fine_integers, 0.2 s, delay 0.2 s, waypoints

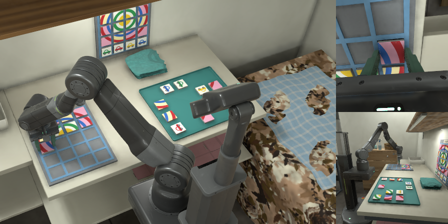R 485 333 29, 0 0 -100, 1 100 0, 50. Base. Camera -678 526 1473, 57 -37 -74, -47 -88 7
48468,33337,2947,113,31400,66,4951,0,0,0

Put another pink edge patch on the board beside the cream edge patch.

48532,33252,2549,113,31393,79,4669,23,58,1
